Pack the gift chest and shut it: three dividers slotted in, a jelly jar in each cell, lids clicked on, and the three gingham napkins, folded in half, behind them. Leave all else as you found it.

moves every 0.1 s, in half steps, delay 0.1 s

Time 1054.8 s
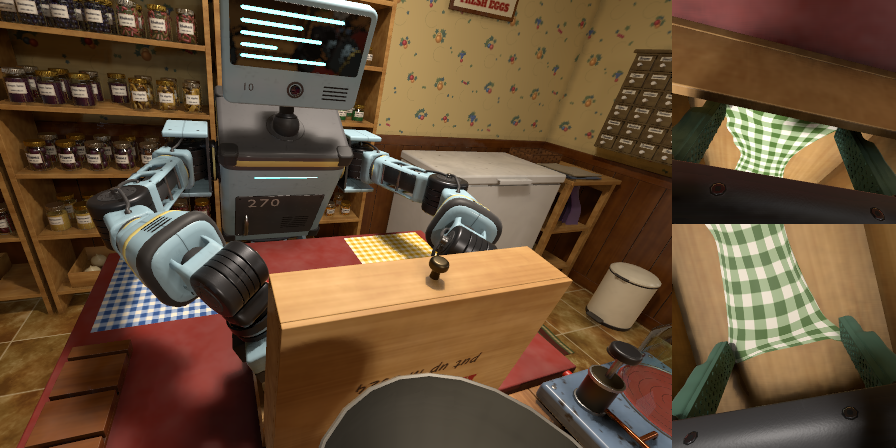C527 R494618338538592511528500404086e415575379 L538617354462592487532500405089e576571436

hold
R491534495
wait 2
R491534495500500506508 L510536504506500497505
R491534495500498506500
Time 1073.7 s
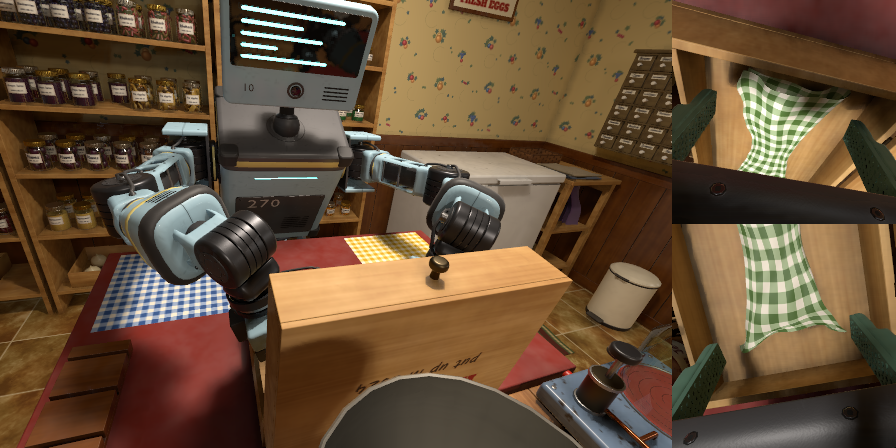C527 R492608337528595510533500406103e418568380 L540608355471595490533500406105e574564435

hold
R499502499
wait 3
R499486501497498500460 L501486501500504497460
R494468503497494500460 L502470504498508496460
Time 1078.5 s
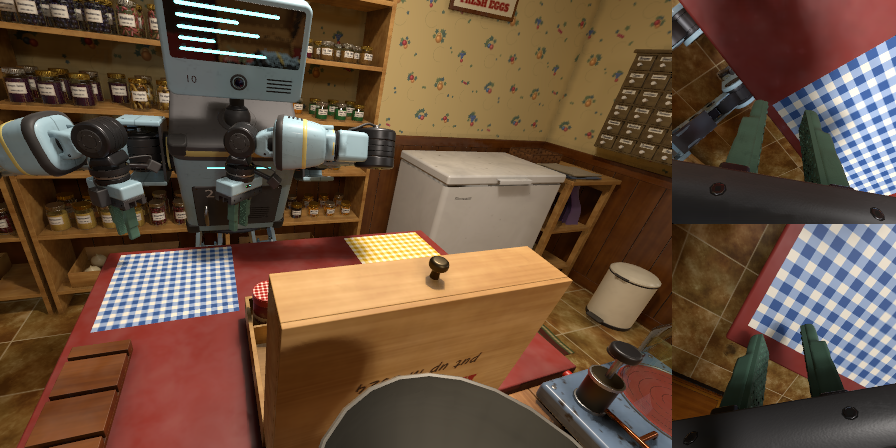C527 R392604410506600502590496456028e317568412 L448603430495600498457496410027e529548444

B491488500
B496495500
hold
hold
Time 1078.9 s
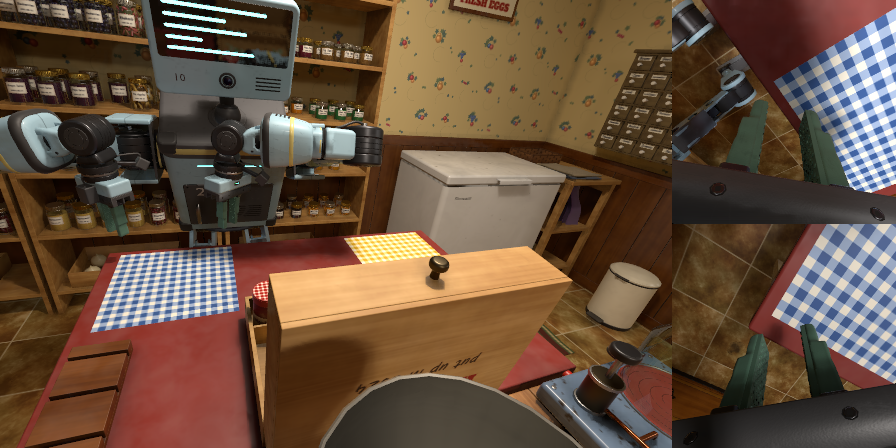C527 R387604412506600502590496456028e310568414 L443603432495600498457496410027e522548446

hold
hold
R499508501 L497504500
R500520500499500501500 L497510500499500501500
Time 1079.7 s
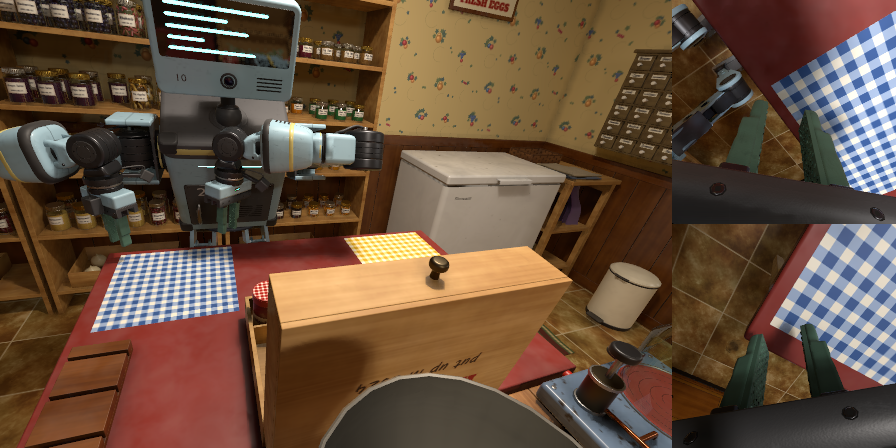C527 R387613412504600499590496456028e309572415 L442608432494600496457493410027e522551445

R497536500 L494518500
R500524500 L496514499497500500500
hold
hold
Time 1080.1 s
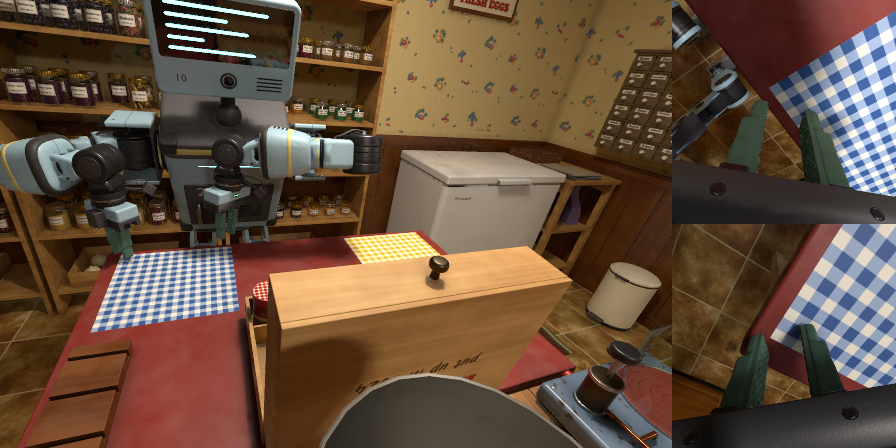C527 R386619412504600498590496456028e308574415 L441611432493600494457492410027e522552445

R500500500
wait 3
L501500499
R501500499
hold
hold
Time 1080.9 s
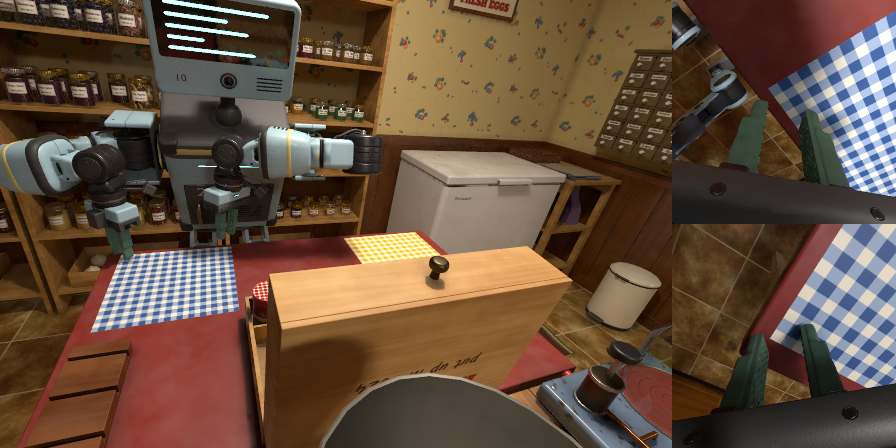C527 R386619412504600498590496456028e308574415 L441611432493600494457492410027e522552445

hold
L501500501
R500502500
R500504500
hold
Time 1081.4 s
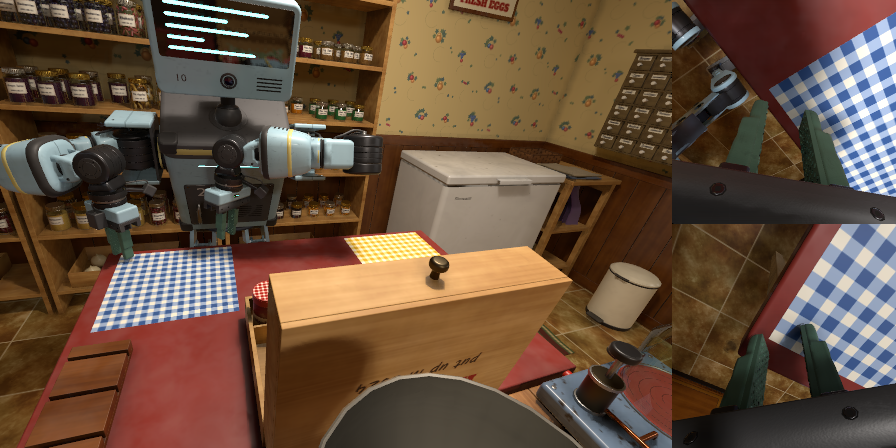C527 R387619412504600498590496456028e308575415 L441611432493600494457492410027e522552445

R500502500
hold
R501502501
hold
hold
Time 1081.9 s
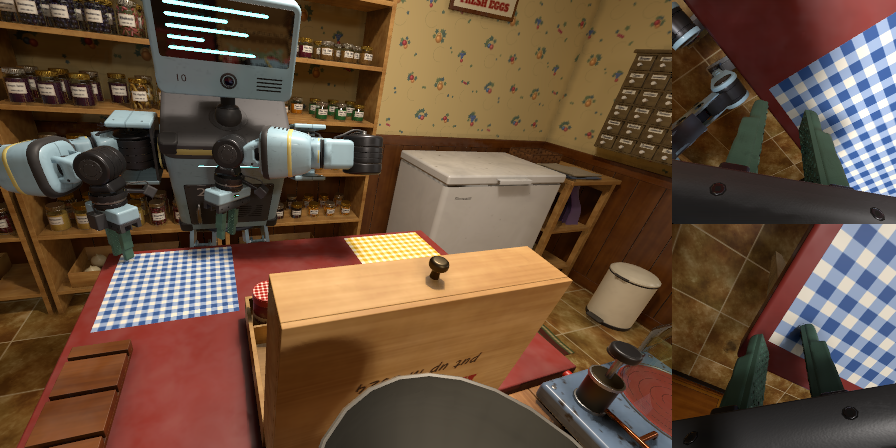C527 R387620412504600498590496456028e309575415 L441611432493600494457492410027e522552445

hold
R500500500500500500472
hold
hold
hold
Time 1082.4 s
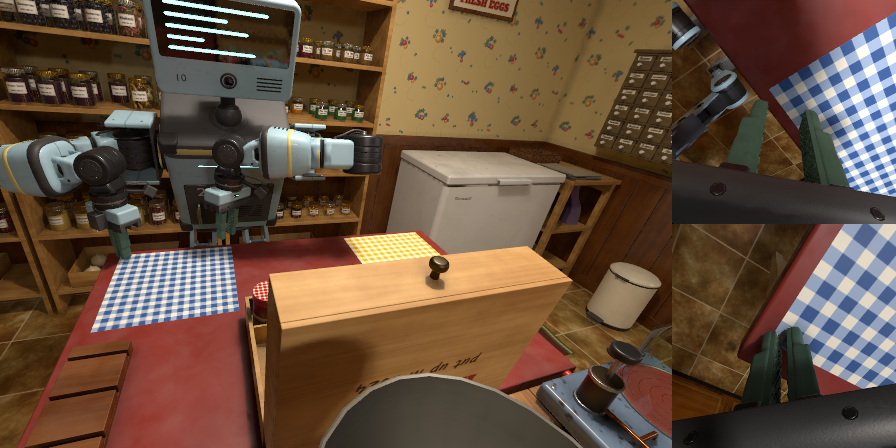C527 R387620412504600498590496456000e309575415 L441611432493600494457492410027e522552445

hold
R500502500
R500504500
R500504500
R500504500
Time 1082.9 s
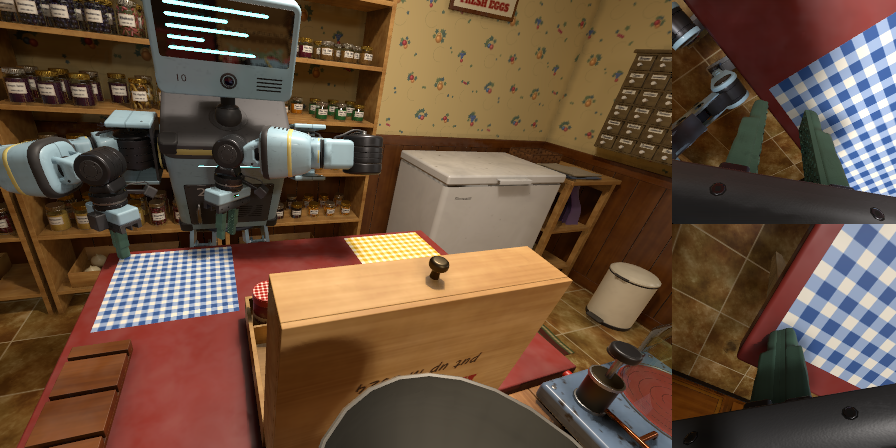C527 R387620412504600498590496456000e309575415 L441611432493600494457492410027e522552445

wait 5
R500496500
R500492500
R501494499
hold
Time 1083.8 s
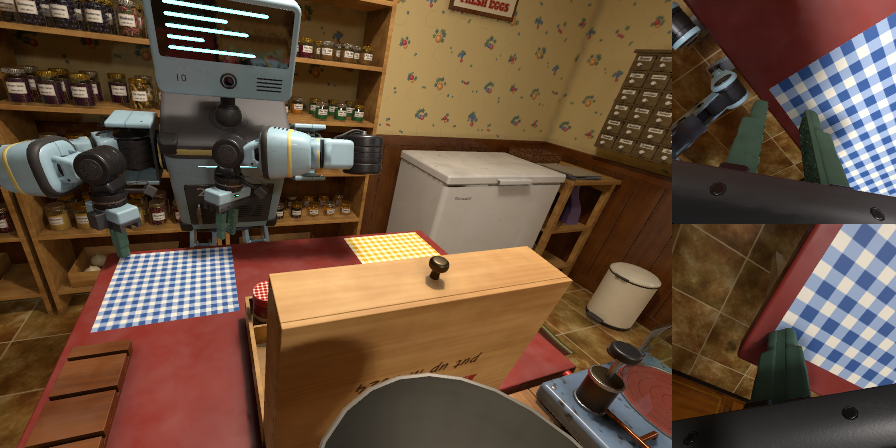C527 R387619412504600498590496456000e309575415 L441611432493600494457492410027e522552445

hold
R500500500500500500528
hold
hold
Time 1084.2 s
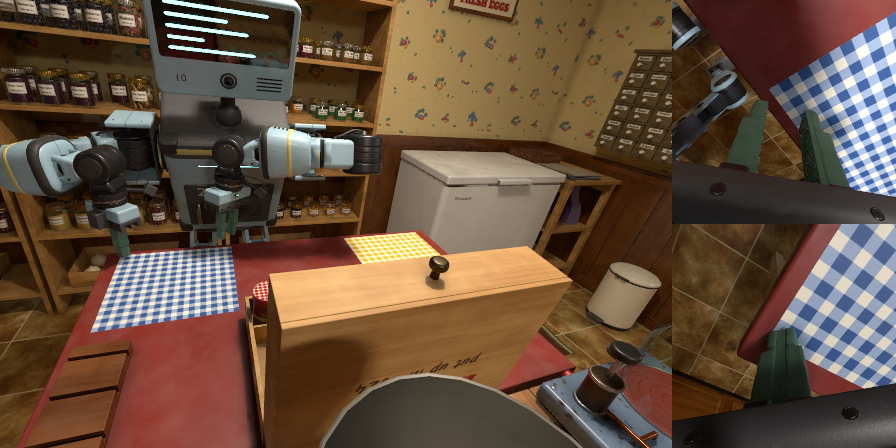C527 R387619412504600498590496456004e309575415 L441611432493600494457492410027e522552445

hold
hold
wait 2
R499504501
R497506503
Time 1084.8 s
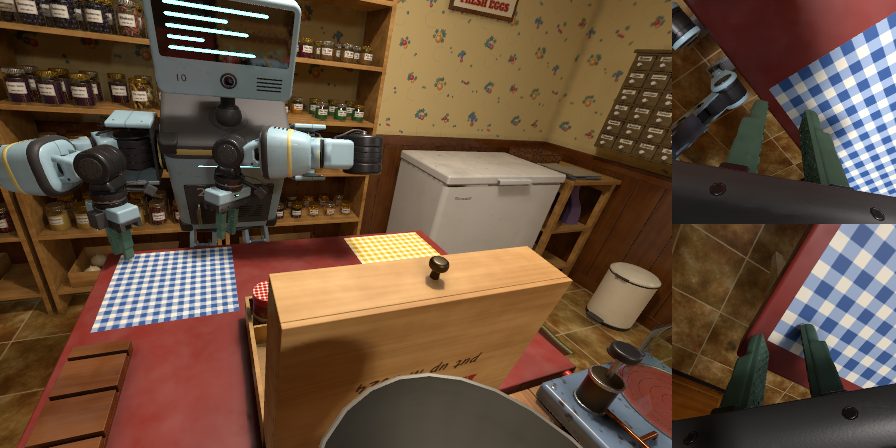C527 R387619412504600498590496456028e309575415 L441611432493600494457492410027e522552445

hold
hold
hold
R500502500
hold
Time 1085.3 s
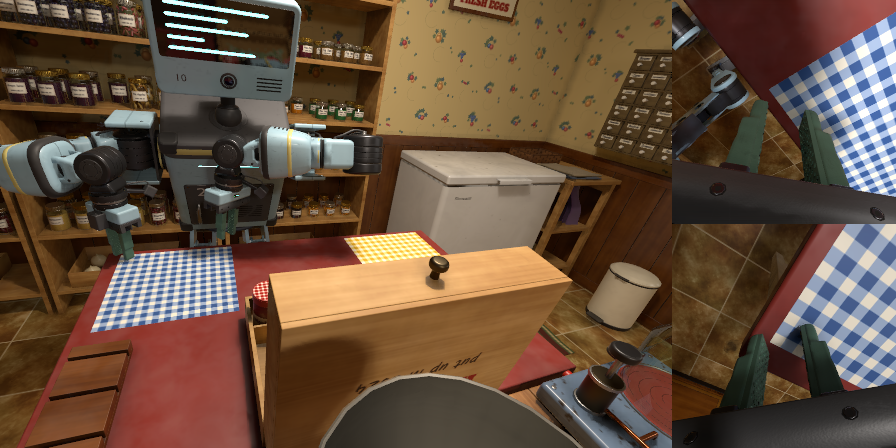C527 R387620412504600498590496456028e308575415 L441611432493600494457492410027e522552445

R500504500
hold
R500504500
hold
R500506500
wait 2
R500504500500500500472
hold
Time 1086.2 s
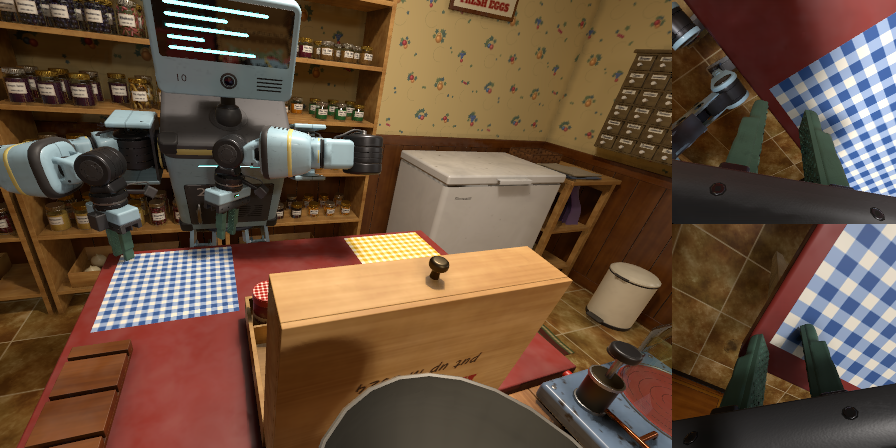C527 R387620412503600498590496456028e309575415 L441611432493600494457492410027e522552445

hold
hold
hold
hold
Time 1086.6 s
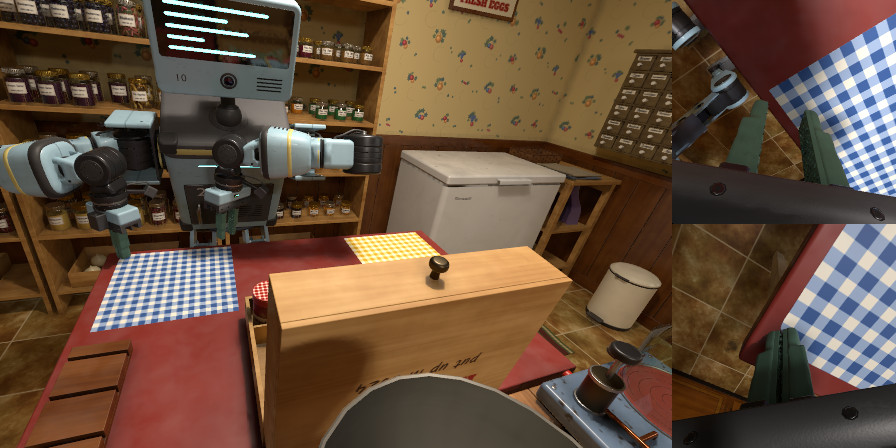C527 R386620412503600498590496456001e309575415 L441611432493600494457492410027e522552445

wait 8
L501506499501500499500
L501512499
L503518500501500496500
L503524500503500494500
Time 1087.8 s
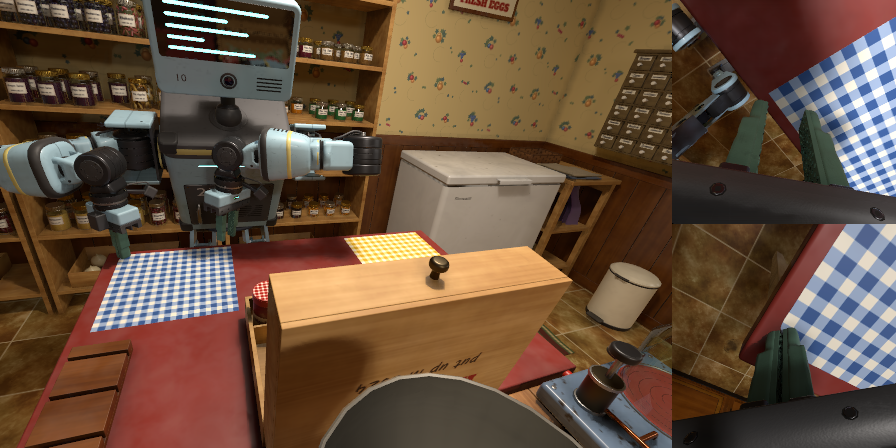C527 R386620412503600498590496456001e309575415 L441613432494600495457493410027e522553444

L503526500503498494500
L503524500501498496500
L501520499501500499500
L500514500
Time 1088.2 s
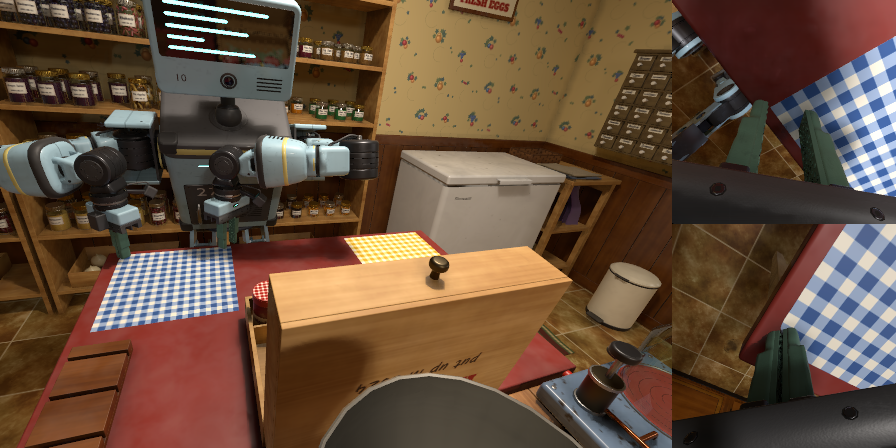C527 R386620412503600498590496456001e309575415 L442618432498600496457496410027e520555443

hold
L500502500
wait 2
L500502500
L500504500
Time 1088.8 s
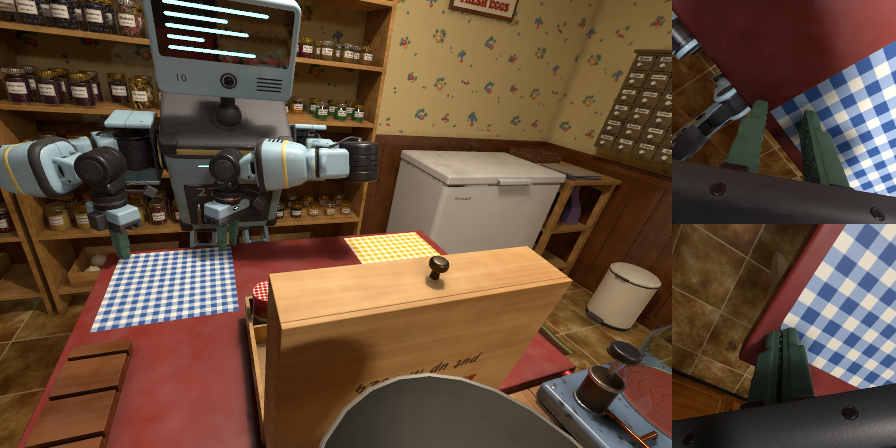C527 R386620412503600498590496456001e309575415 L442619432498600497457496410027e520556443

L500506500
L501506499
L501506499
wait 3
L501506499500500500472
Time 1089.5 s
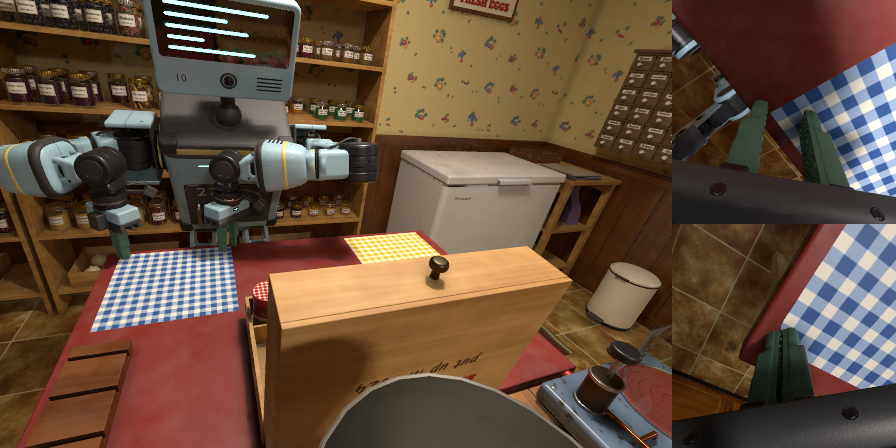C527 R386620412504600498590496456001e309575415 L442620432498600497457496410027e520557443

hold
hold
hold
hold
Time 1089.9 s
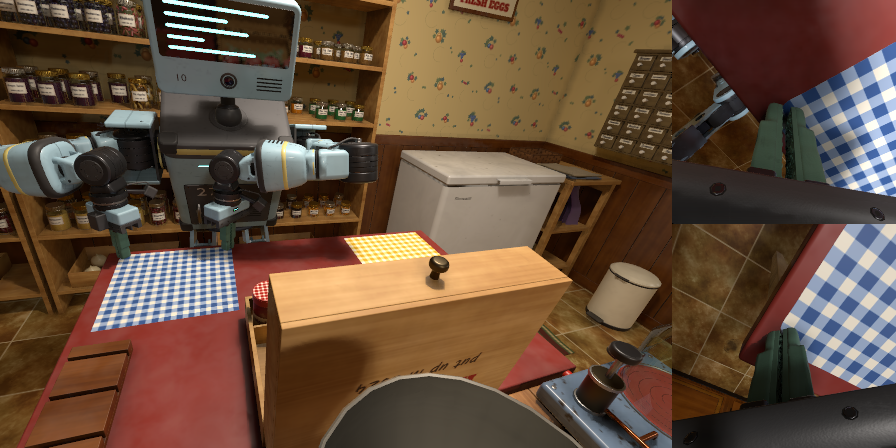C527 R386620412504600498590496456001e309575415 L442620432498600497457496410000e520557443

hold
hold
L500506500
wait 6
L500496500
L500490500
L499486499
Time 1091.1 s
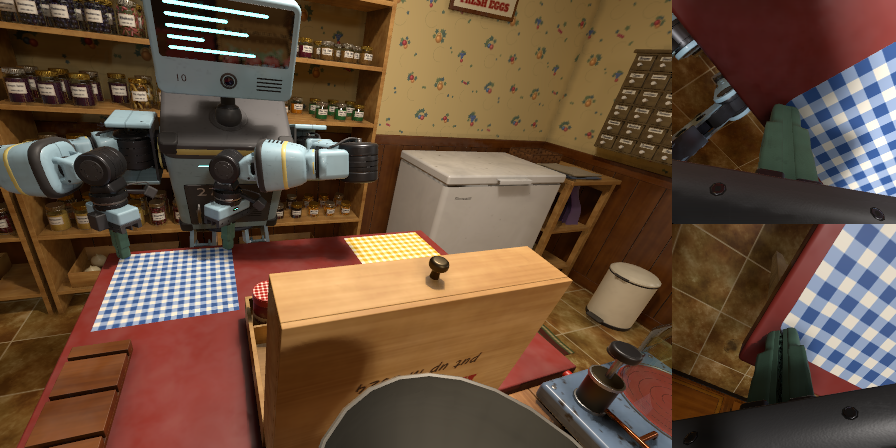C527 R386620412504600498590496456001e309575415 L442620432498600497457496410000e520556443

L500486500
L500492500
hold
hold
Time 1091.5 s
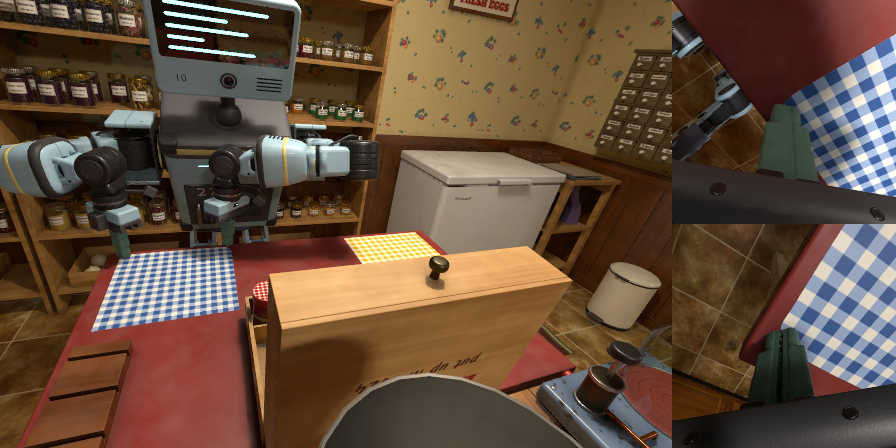C527 R386620412504600498590496456001e309575415 L442617432498600497457496410000e520555443

hold
hold
hold
L499500499
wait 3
L500500500500500500528
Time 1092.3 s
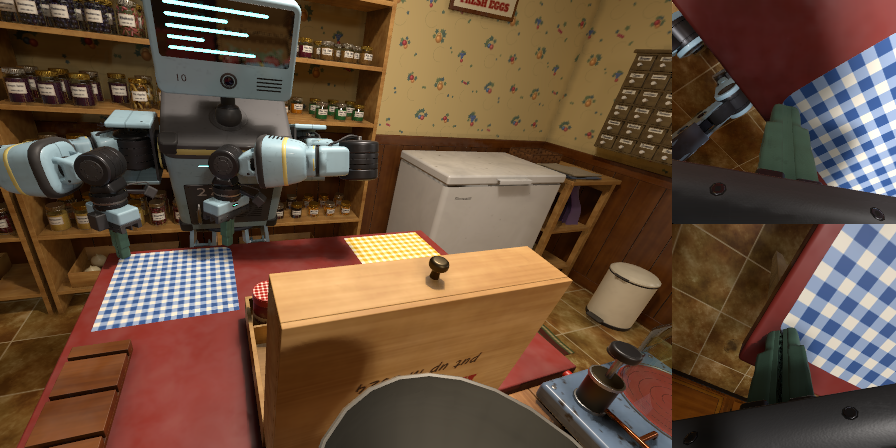C527 R386620412504600498590496456001e309575415 L442617432498600497457496410000e520555443

hold
hold
hold
hold
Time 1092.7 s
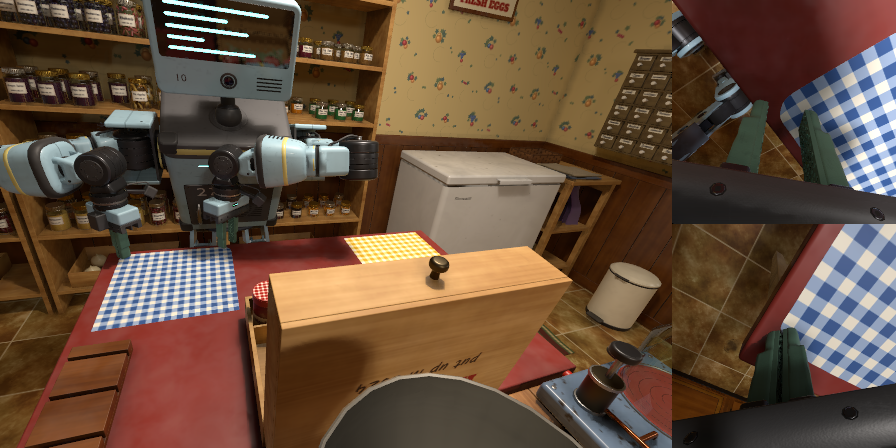C527 R386620412504600498590496456001e309575415 L442617432498600497457496410028e520555443

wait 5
L498506496499500499503
L497510492
L497512492
L497512492
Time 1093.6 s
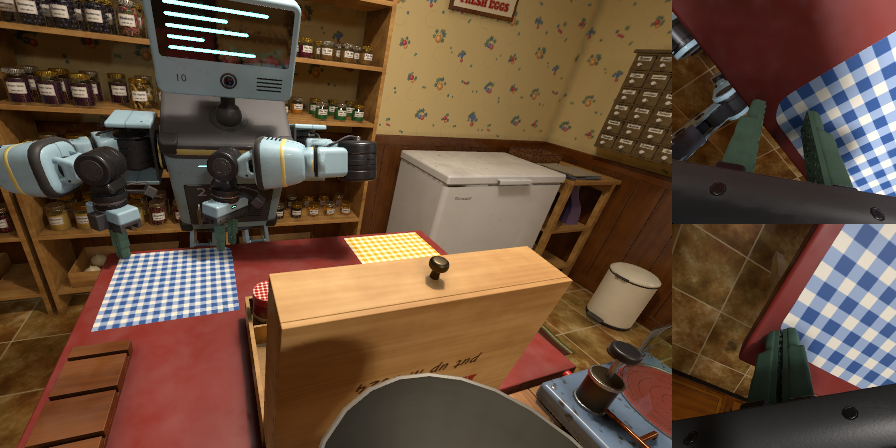C527 R386620412504600498590496456001e309575415 L441619430498600496457496410031e519556442

hold
hold
hold
L499502499
L499504499
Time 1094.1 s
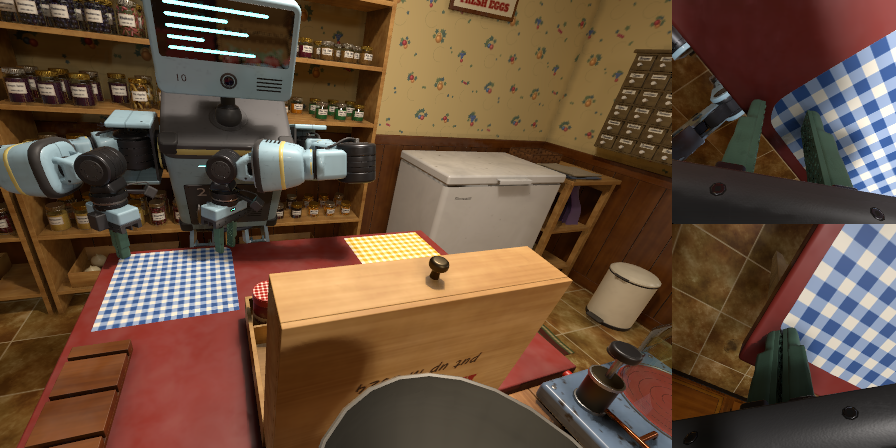C527 R386620412504600498590496456001e309575415 L441620430498600496457496410031e519557442

L500506500
L501506499
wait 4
L501506499500500500469
hold
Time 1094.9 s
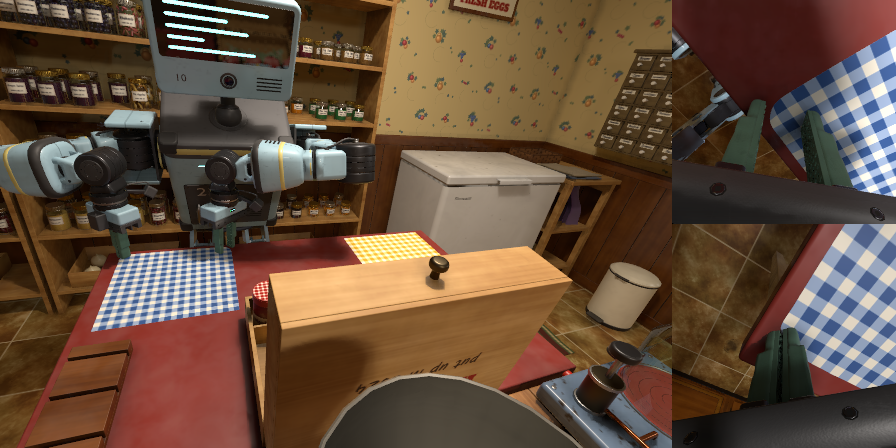C527 R386620412504600498590496456001e309575415 L441620430498600496457496410031e518557442

L500506497
R501506499
hold
R501504499
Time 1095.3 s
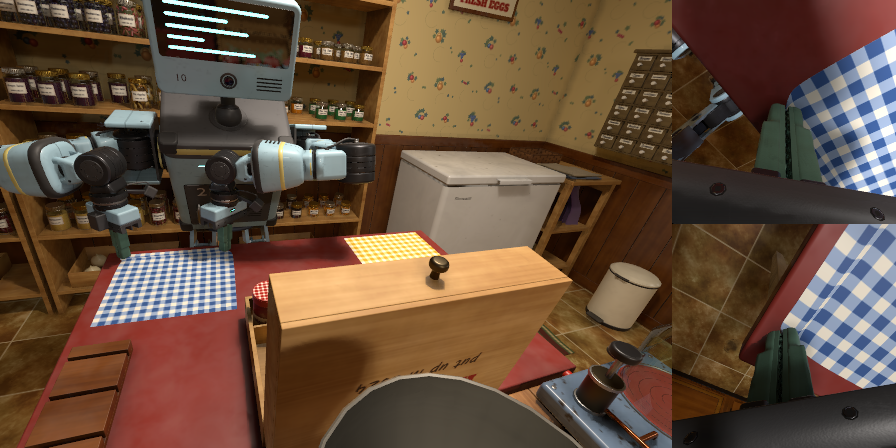C527 R387620412503600498590496456001e309575415 L441620430498600496457496410001e518557442

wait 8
R501494496500500497500 L501498499500502500500
R505484491 L503486494499502501500
R508470486498500496500 L504470487497500503500
R511460480498500493500 L505460480496500504500
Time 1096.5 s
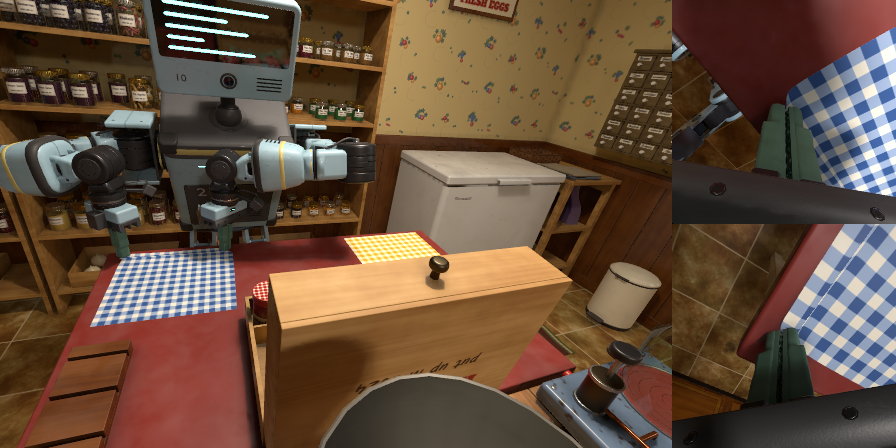C527 R387619411505600498590495456001e309575415 L441619429498600495456495410001e519556442

R510454471497500494500 L506454473494500503500
R513450466496500496500 L510448468494500500500
R514450464497500494500 L513446466494500500500
R514448461495500493500 L513448463493500502500
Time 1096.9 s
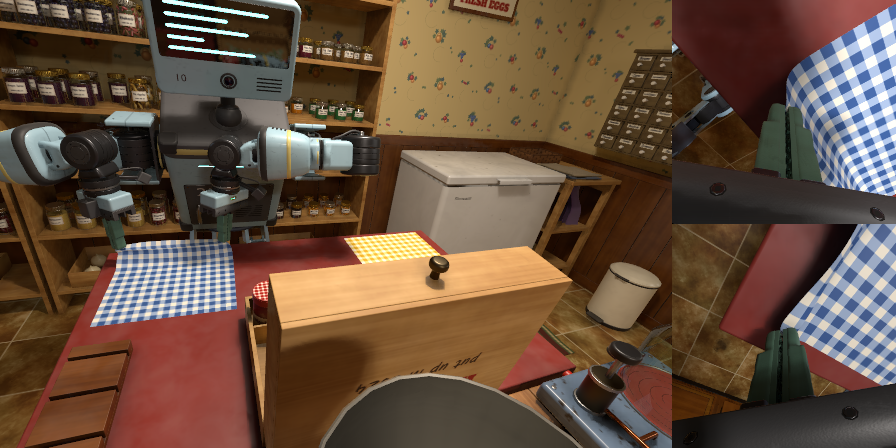C527 R389609405509600496590490456001e310572413 L442609423496600492456491411001e521552444

R514448461494500495500 L511448464492500500500
R514448464494500495500e517478488 L511448464492498500500
R514450464494500495500e517476488 L511448464492498500500
R513448463494500497500 L511448464493500499500
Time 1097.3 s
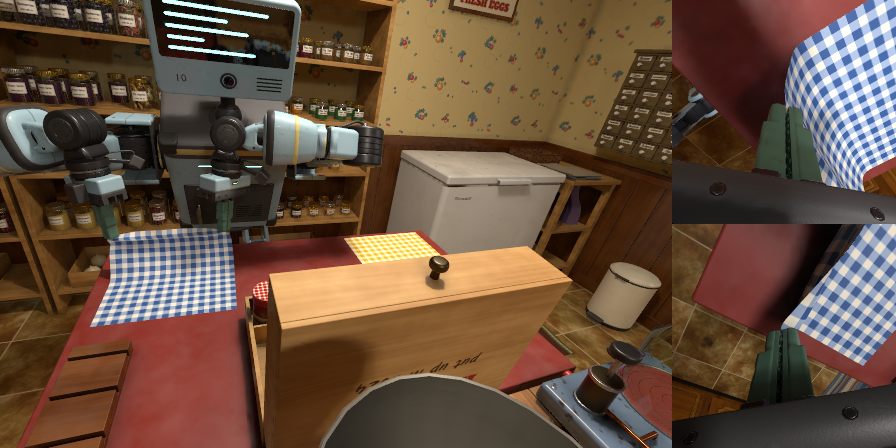C527 R393597397513599492589485457001e314568411 L445597415495599486457485411001e522547446

R513448463494502497500 L511448464493500499500e495472509
R514448464493502496500 L511448464493500499500
R513448466491500498500 L511448464493500499500
R513448466493500499500 L511448464494498497500
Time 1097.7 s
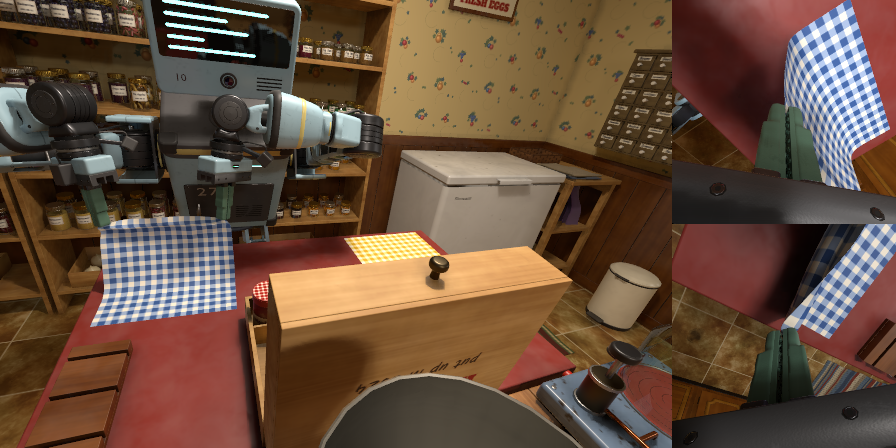C527 R396584388516598487588480457001e320562407 L448584406496598480457481412001e520541448

R511448464493502499500e522472491 L513448463493498496500
R511446464493500496500e520462496 L513448466491500498500
R513446466493500496500e518462498 L513446466491500498500
R513448468491502498500e520460499 L513448466493498499500
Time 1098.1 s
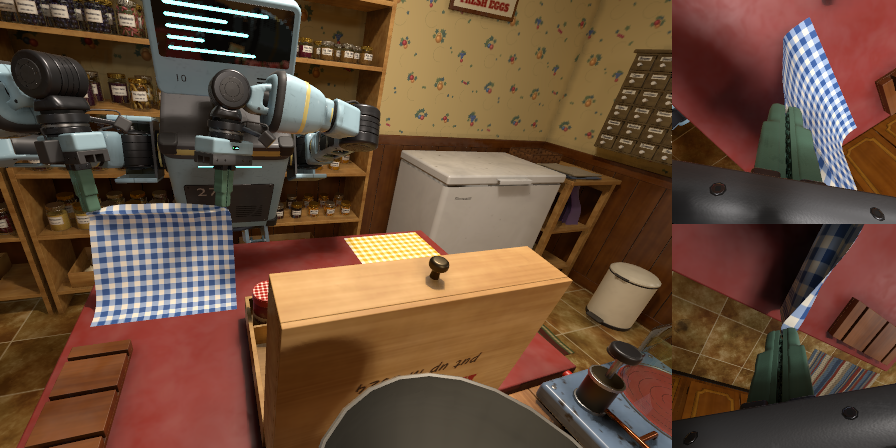C527 R398572380518597482588476458001e324555405 L451572399498597475457477413001e517536449

R514448470493502499500e521458501 L513448468493498499500
R516444474493500499500e523464499 L516446474491500498500
R519442482491500498500e528468496 L520442481493500496500
R524442489493502496500e530468497 L522442488493500496500
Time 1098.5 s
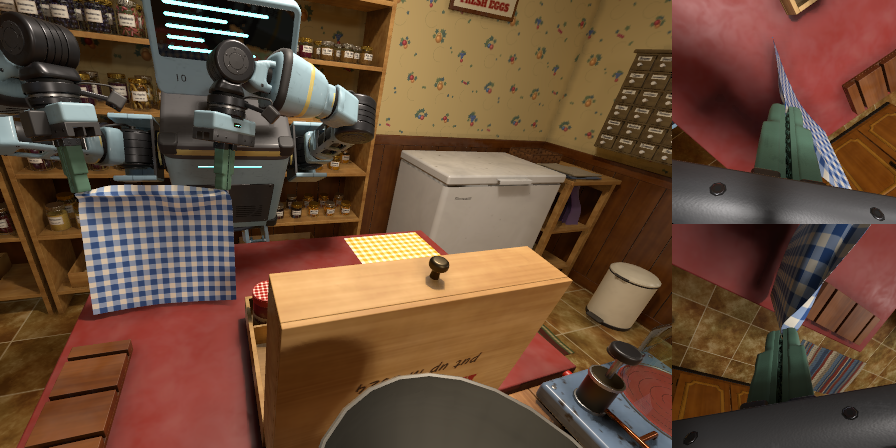C527 R401562374518596478587474459001e328548405 L453561393500596471457473414001e515533450

R527444495493502496500 L527444495491500498500
R530448497491500498500 L532448497491498498500
R538454503493500499500 L538454503493498499500
R546460510494500497500 L546462507496500499500
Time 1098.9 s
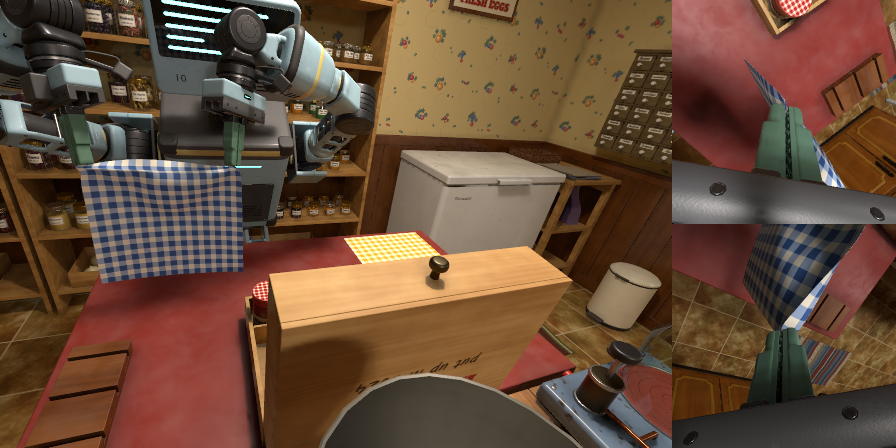C527 R408548372521594471586469460001e338540404 L460548391502594465457469415001e516527455

R551464512496500499500 L551466512496500499500
R553468513496502499500 L553468513496500499500
R554468515496502499500 L553468513496500499500
R554468515494500497500 L553468513496500499500
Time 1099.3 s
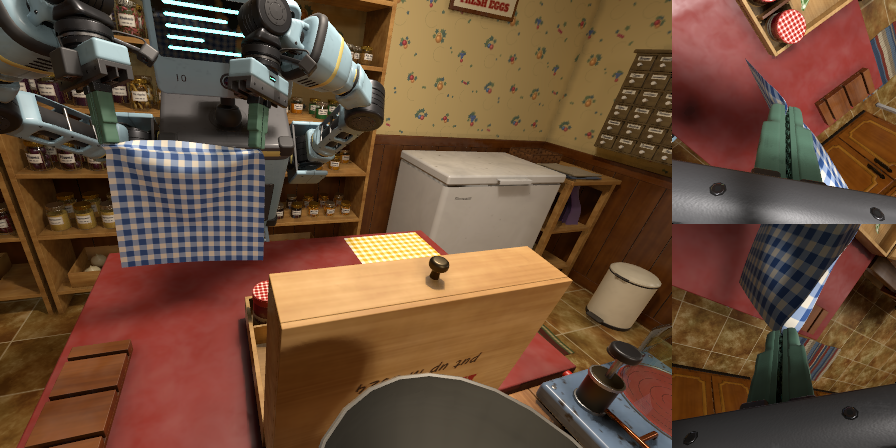C527 R418541374521593469586467460001e346535404 L470541393503593462457467416001e521526459

R553468513 L553468513494498497500e527488527
R552468515496500499500 L553468513e525488529
R547472514496500499500 L549472512497500497500
R541476511497500497500 L541476511496500499500
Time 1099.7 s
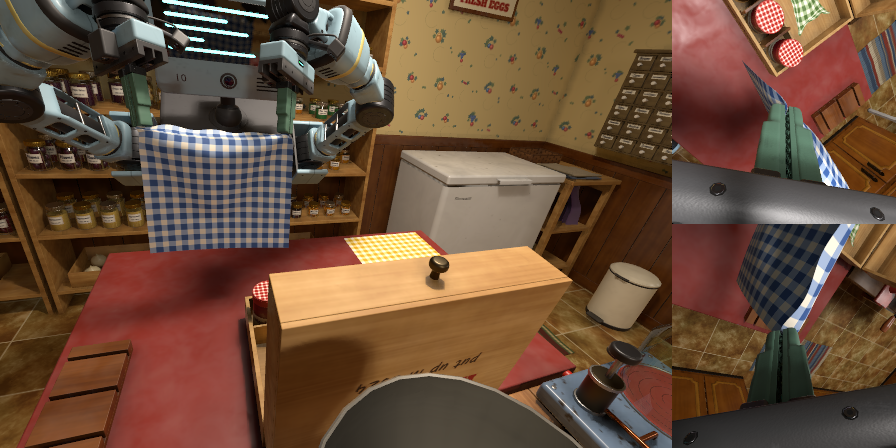C527 R431533378522591465585464461001e359528406 L483533397504591459457465417001e529524466

R531482507497500497500 L530480506
R521486506 L521486503
R511494502 L509494502
L501498501
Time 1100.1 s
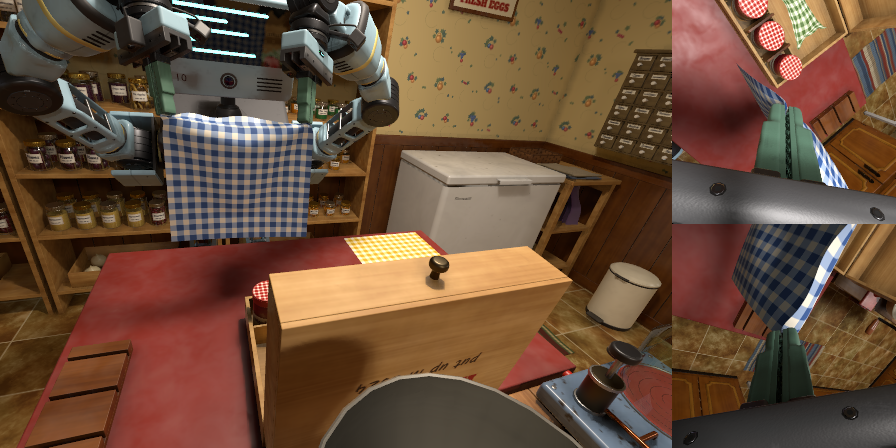C527 R437529380523590464585463462001e364525407 L490529398504591458457464417001e531523468

L500500500
hold
hold
hold
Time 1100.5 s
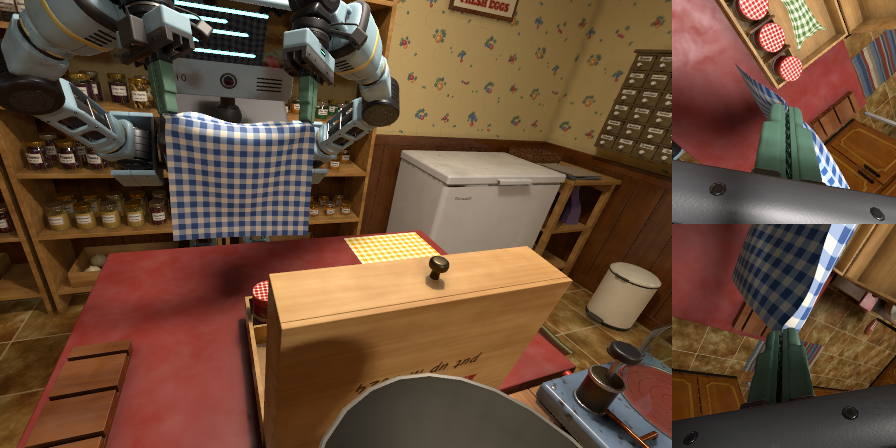C527 R438529380523590464585463462001e364525407 L490529398505590458457464417001e531523468

hold
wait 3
B503504500
B507510500
B511517500
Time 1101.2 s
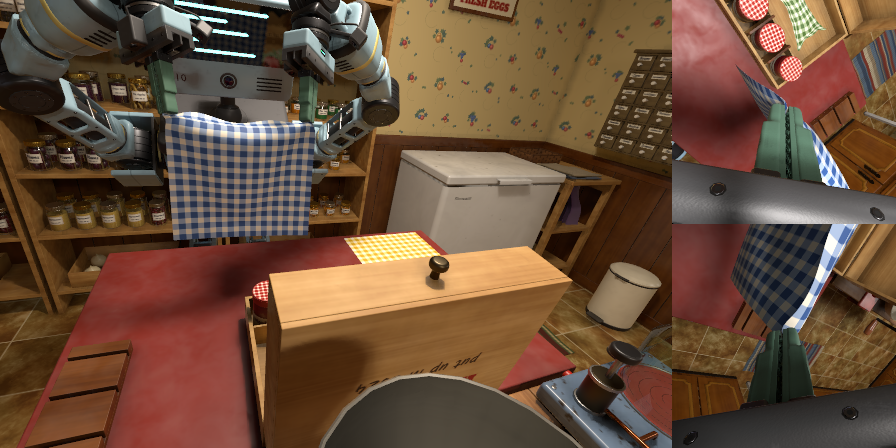C527 R438529380524590464585463462001e365525407 L490529398505590458457464417001e532523468

B515523500
B519528500
B521531500
B522533500
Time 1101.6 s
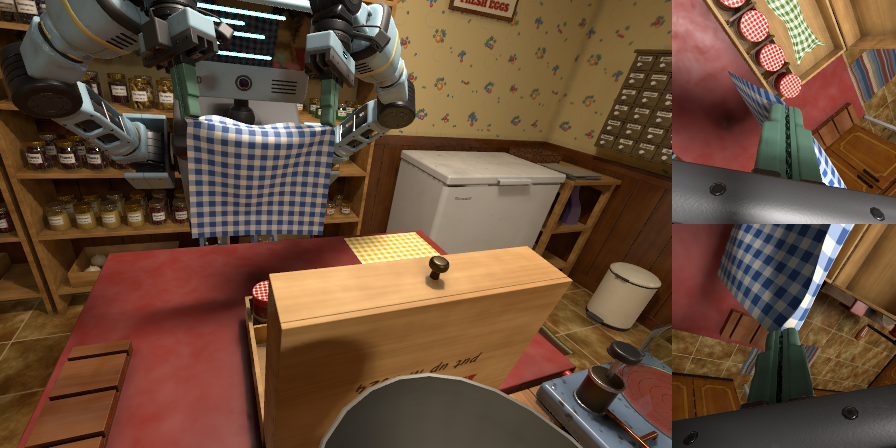C527 R451529376523590464585463462001e380525403 L503529395505590458457464417001e547523464

B522534501
B522532501
B520529500
B517526500
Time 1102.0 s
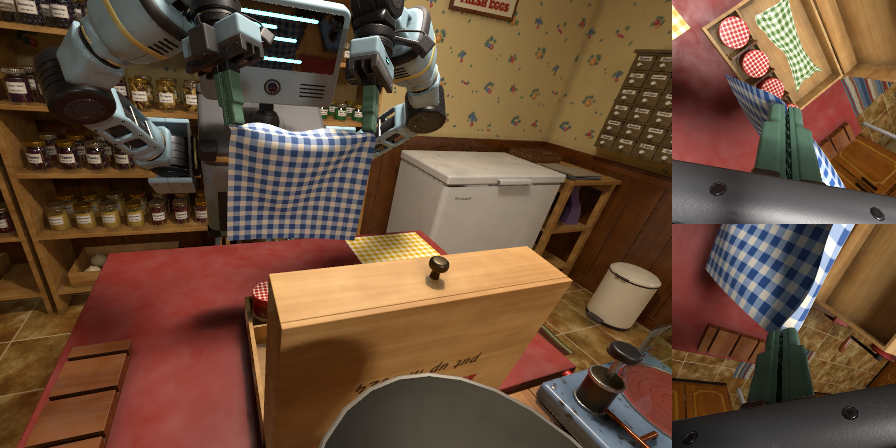C527 R467529372523590464585463462001e393525399 L519529391505590458457463417001e560523461

B513521500
R497498503 B510515500
B505507500
hold
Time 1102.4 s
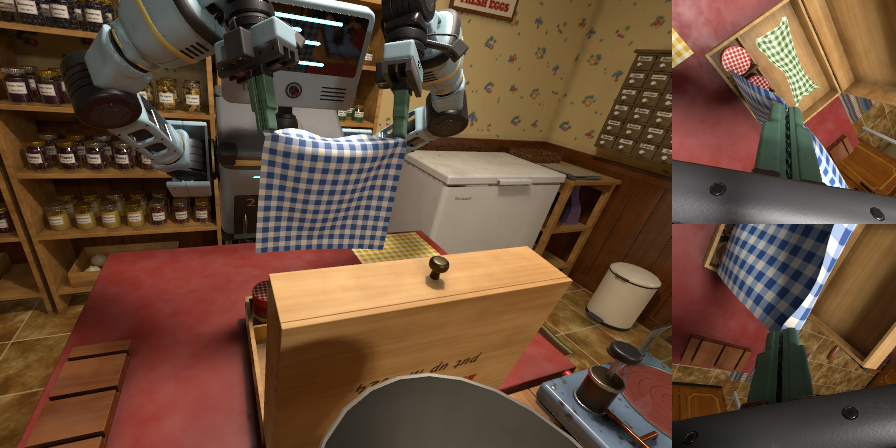C527 R479529369523590464585463462001e405525397 L531529388504591458457463417001e572523458

hold
hold
hold
hold
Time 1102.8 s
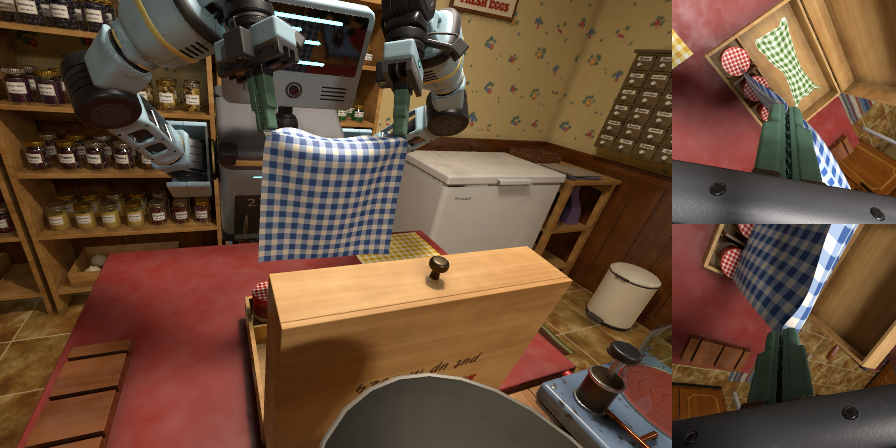C527 R478529369523590464585463462001e404525397 L530529388505590458457464417001e571523458

hold
hold
hold
hold
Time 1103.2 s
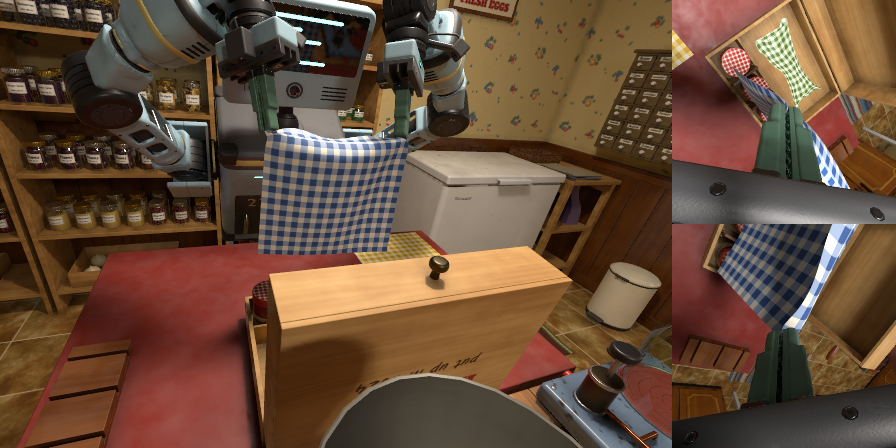C527 R478529369523590464585463462001e405525397 L530529388505590458457464417001e571523458

hold
hold
hold
hold
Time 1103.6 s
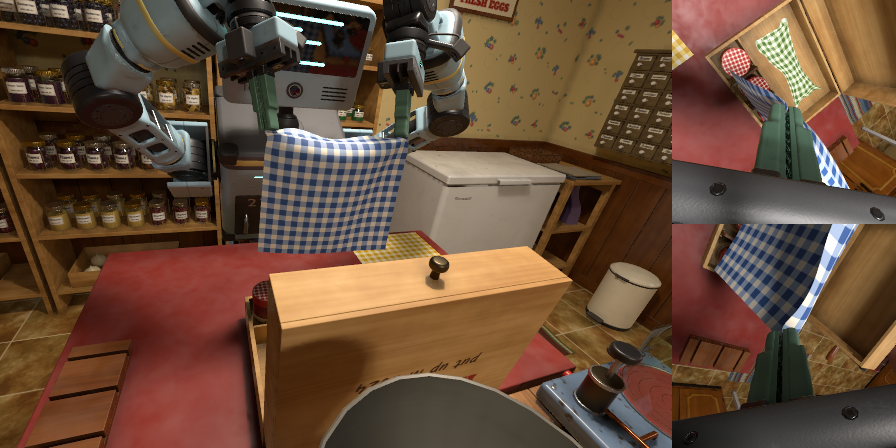C527 R478529369523590464585463462001e405525397 L530529388505590458457464417001e571523458

hold
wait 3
R501502496 L501502496
R502502491 L504502493
R505504488 L505504488
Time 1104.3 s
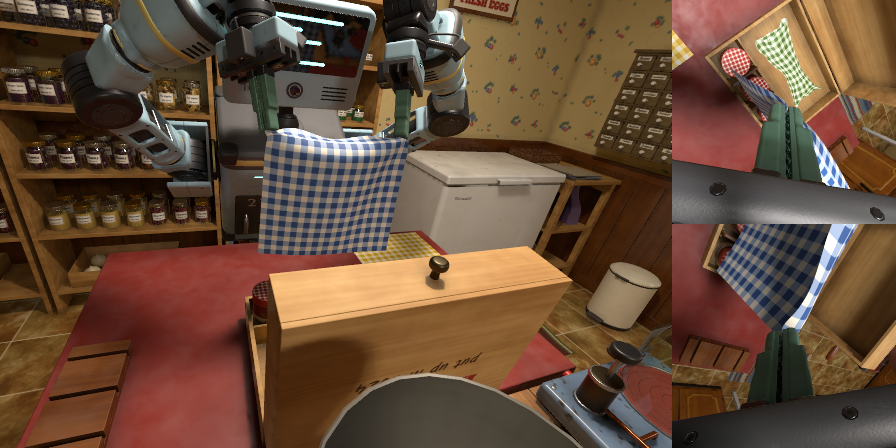C527 R478529369523590464585463462001e405525396 L530529387505590458457464417001e571524457

R506506484 L506506484
R508508480 L508508480
R508508477 L508508477
R508508477 L508508477
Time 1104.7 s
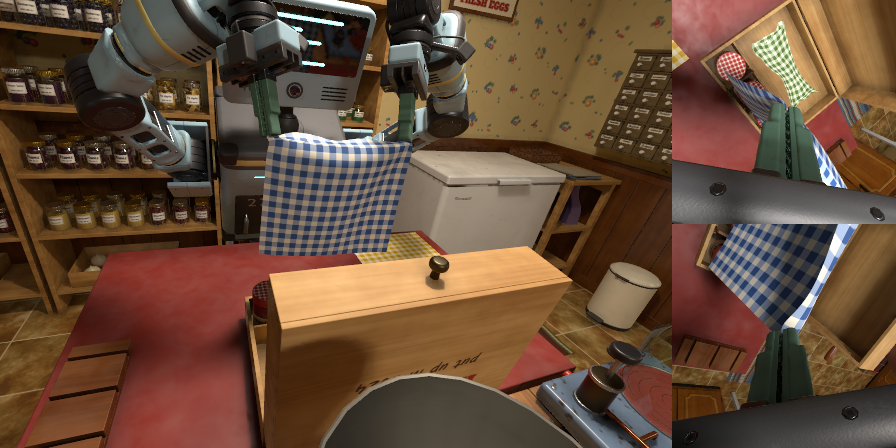C527 R480530365523590464585463462001e406526396 L532530384505590458457464417001e571524456

R509508478 L509506478
R509508478 L509506478
R509508478 L509508478
R509508478 L508508477
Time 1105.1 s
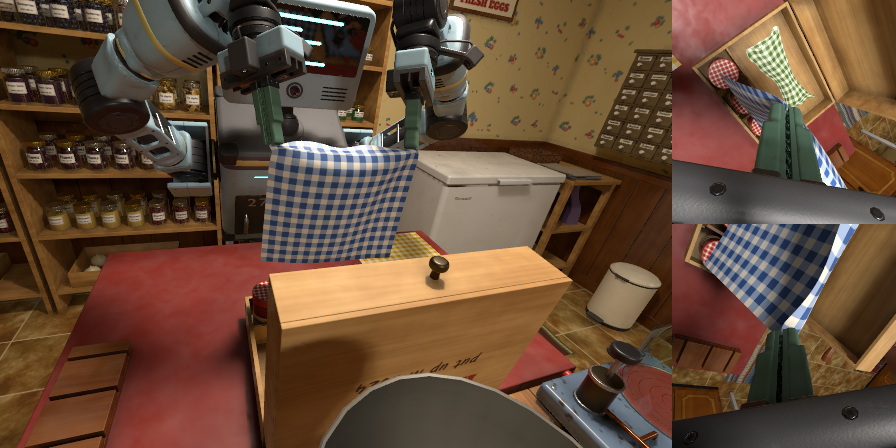C527 R481532361523590464585463462001e408527395 L534532379505591458457464417001e570525454

R509508478 L509508478
R506508479 L508510480
R506510481 L508512483
R506514484500502500500 L505512486
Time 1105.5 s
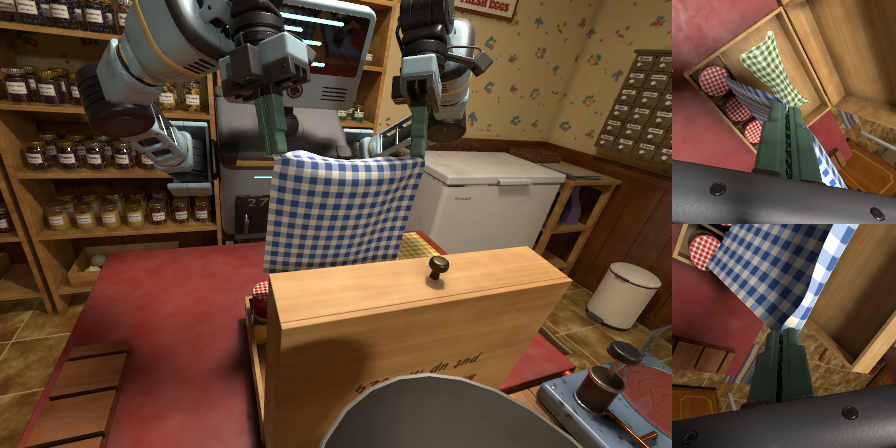C527 R483534356523590464585463462001e411528395 L535534374505591458457464417001e568527452

R505516488 L504516490
R504518493 L504520493
R503520494500500500500 L503520494
R501522496501500501500 L500522497501498501500
